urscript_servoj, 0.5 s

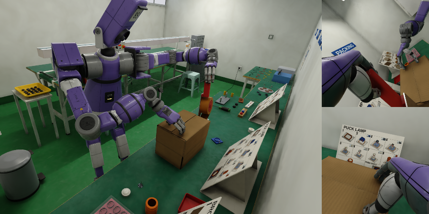R joints 74 4 -75 110 23 -81 85, 388 214 1012, -5 43 -90, 96 26 7, 72, tips 16 4 124, 21 91 126, 4 92 125, -11 92 121. L joints 116 113 -85 88 152 -79 -85, 308 493 1190, 45 -31 -84, -44 74 -51, 17, tips 10 -27 123, 21 -58 126, 5 -61 128, -12 -49 119. Torso joints 487. Base. Camera 956 -329 1522, -70 54 -46, 57 82 8
servoj([1.2902, 0.0631, -1.3145, 1.9183, 0.3983, -1.4064, 1.4812]) # right
rq_move(64) # right
set_thumb([0.016, 0.004, 0.124]) # right
set_index([0.021, 0.091, 0.126]) # right
set_middle([0.004, 0.092, 0.125]) # right
set_ring([-0.011, 0.092, 0.121]) # right
servoj([2.0184, 1.9807, -1.4827, 1.5410, 2.6538, -1.3867, -1.4859]) # left
rq_move(210) # left
set_thumb([0.010, -0.027, 0.123]) # left
set_index([0.021, -0.058, 0.126]) # left
set_middle([0.005, -0.061, 0.128]) # left
set_ring([-0.012, -0.049, 0.119]) # left
set_torso([0.487])
set_base([0.000, 0.000, 0.0000])

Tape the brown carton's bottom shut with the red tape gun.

servoj([1.2820, 0.0657, -1.3183, 1.9087, 0.4033, -1.3958, 1.4796]) # right
rq_move(59) # right
set_thumb([0.015, 0.003, 0.124]) # right
set_middle([0.004, 0.091, 0.125]) # right
set_ring([-0.012, 0.092, 0.121]) # right
servoj([1.9560, 1.7839, -1.3289, 1.3840, 2.4806, -1.6597, -1.4258]) # left
rq_move(255) # left
set_thumb([0.025, -0.058, 0.112]) # left
set_index([0.020, -0.040, 0.118]) # left
set_middle([0.005, -0.044, 0.119]) # left
set_base([0.000, 0.000, -0.0001])
